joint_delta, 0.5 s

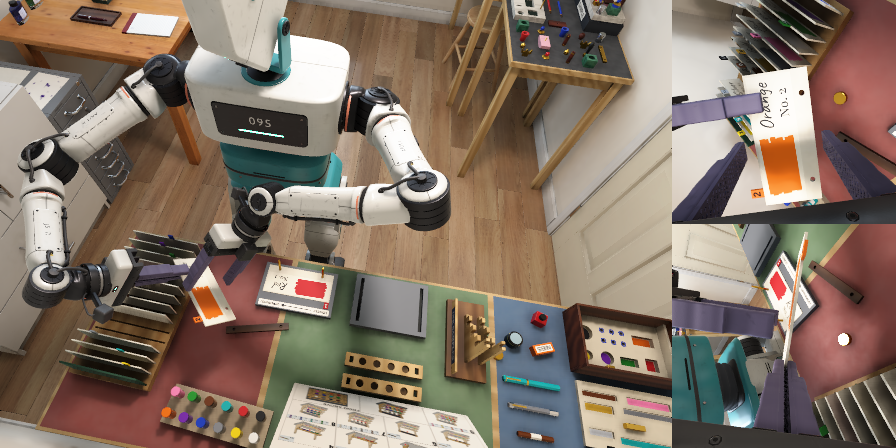R joints 74 41 -74 76 -53 99 -3, 417 -135 192, -52 56 -64, 43 -48 -77, 2. L joints 108 22 -110 124 -124 49 -19, 428 -66 195, 43 -48 -76, -51 56 -65, 93. Torso joints 385. Base. Camera 743 226 1032, -53 -4 -85, -16 99 5

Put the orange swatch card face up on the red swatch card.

R499500500500499500498498 L478484484470474478501460 T501 B500500500
